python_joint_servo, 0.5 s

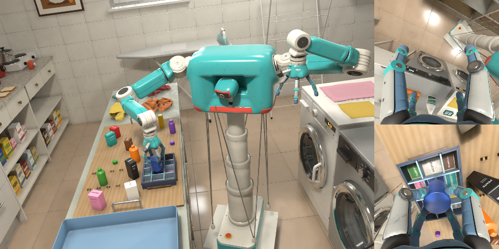R joints 48 58 -51 104 -106 91 -1, 437 -302 121, -1 0 -100, -63 -78 0, 46, tips 0 -29 123, 30 0 123, 0 31 123, -29 0 123. L joints 75 80 -33 120 -63 115 -25, 328 323 422, 0 0 -100, 0 -100 0, 126, tips 0 73 123, 73 0 123, 0 -73 123, -73 0 123. Torso joints 566. Base. Camera 1609 353 996, -82 -33 -47, -31 94 -12
right.servo_j([0.833, 1.018, -0.885, 1.819, -1.858, 1.594, -0.018])
right.gripper.move(0.046)
right.move_thumb(0.000, -0.029, 0.123)
right.move_index(0.030, 0.000, 0.123)
right.move_middle(0.000, 0.031, 0.123)
right.move_ring(-0.029, 0.000, 0.123)
left.servo_j([1.302, 1.404, -0.572, 2.093, -1.092, 2.011, -0.437])
left.gripper.move(0.126)
left.move_thumb(0.000, 0.073, 0.123)
left.move_index(0.073, 0.000, 0.123)
left.move_middle(0.000, -0.073, 0.123)
left.move_ring(-0.073, 0.000, 0.123)
torso.move(0.566)
base.move(0.000, 0.000, 0.000)

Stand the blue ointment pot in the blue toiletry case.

right.servo_j([0.820, 1.007, -0.901, 1.812, -1.884, 1.580, -0.016])
right.gripper.move(0.031)
right.move_thumb(0.000, -0.014, 0.118)
right.move_index(0.010, 0.000, 0.115)
right.move_middle(0.000, 0.008, 0.114)
right.move_ring(-0.010, 0.000, 0.116)
